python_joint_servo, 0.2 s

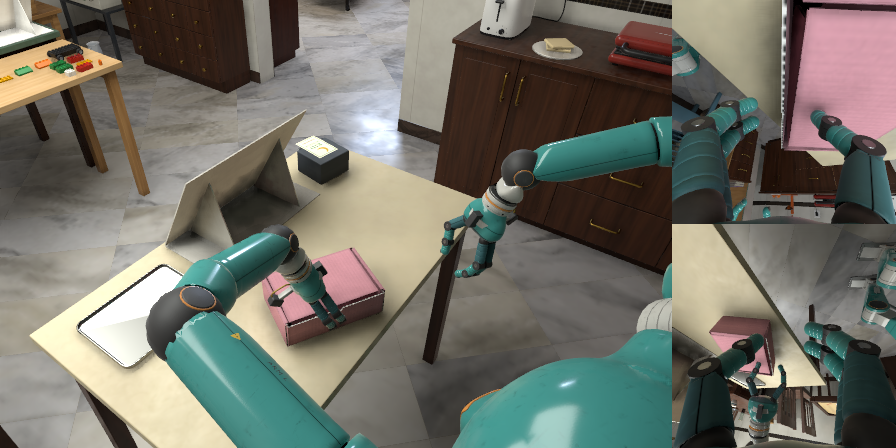R joints 145 86 -127 119 114 -46 -134, 475 -215 179, 17 32 -93, -98 5 -17, 44, tips 0 -31 145, 12 30 147, -12 30 146. L joints 117 48 -104 81 128 -50 -146, 563 32 87, -4 -42 -91, 99 -11 1, 58, tips 0 39 145, 12 -37 147, -12 -36 147. Torso joints 415. Base. Camera -41 373 897, 66 -39 -64, -50 -86 1
right.servo_j([2.523, 1.499, -2.223, 2.071, 1.992, -0.807, -2.331])
right.gripper.move(0.044)
right.move_thumb(0.000, -0.031, 0.145)
right.move_index(0.012, 0.030, 0.147)
right.move_middle(-0.012, 0.030, 0.146)
left.servo_j([2.040, 0.837, -1.822, 1.407, 2.242, -0.872, -2.550])
left.gripper.move(0.058)
left.move_thumb(0.000, 0.039, 0.145)
left.move_index(0.012, -0.037, 0.147)
left.move_middle(-0.012, -0.036, 0.147)
torso.move(0.415)
base.move(0.000, 0.000, 0.000)

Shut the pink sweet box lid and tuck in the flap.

right.servo_j([2.520, 1.496, -2.222, 2.065, 1.997, -0.807, -2.337])
right.gripper.move(0.045)
left.servo_j([2.009, 0.820, -1.817, 1.382, 2.239, -0.874, -2.563])
left.gripper.move(0.055)
left.move_thumb(0.000, 0.036, 0.145)
left.move_index(0.012, -0.037, 0.146)
